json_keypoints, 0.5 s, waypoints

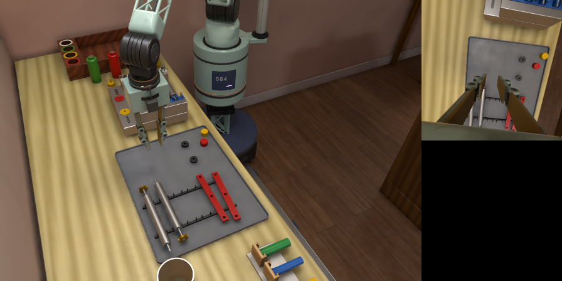R 805 -338 160, -3 0 -100, -31 95 1, 36. Base. Camera 1701 -249 980, -73 8 -68, 11 99 0
{"arm": {"points": [808.2, -338.4, 279.7, 813.5, -364.8, 159.5, 796.1, -311.3, 160.1]}, "base": [0.0, 0.0, 0.000]}

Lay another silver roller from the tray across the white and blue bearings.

{"arm": {"points": [999.7, -339.3, 235.7, 1008.5, -366.0, 115.7, 990.5, -312.6, 115.7]}, "base": [0.1, 0.1, 0.000]}
